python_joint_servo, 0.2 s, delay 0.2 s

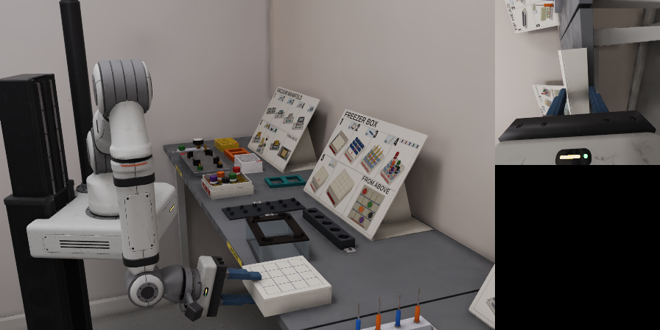R joints 62 56 122 92 76 -88, 442 -264 872, 88 41 -25, -22 -10 -97, 43. Torso joints 530. Base. Camera 554 -1178 1410, -12 95 -28, 99 12 -3
arm.servo_j([1.089, 0.969, 2.136, 1.601, 1.322, -1.528])
arm.gripper.move(0.043)
torso.move(0.530)
base.move(0.000, 0.000, 0.000)

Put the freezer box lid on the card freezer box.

arm.servo_j([1.089, 0.954, 2.143, 1.600, 1.321, -1.520])
arm.gripper.move(0.034)
